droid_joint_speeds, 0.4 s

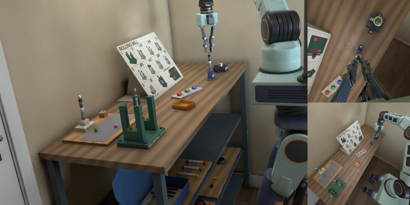R joints 63 52 28 60 -23 72 -170, 444 -489 164, 1 0 -100, -74 -67 0, 14. Torso joints 429. Base. Camera -129 1299 516, 44 -84 -31, -90 -43 -12

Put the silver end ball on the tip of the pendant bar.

[0.00, 0.02, -0.01, 0.01, -0.01, -0.03, 0.00, 0.93, 0.000, 0.000, 0.000, 0.000]
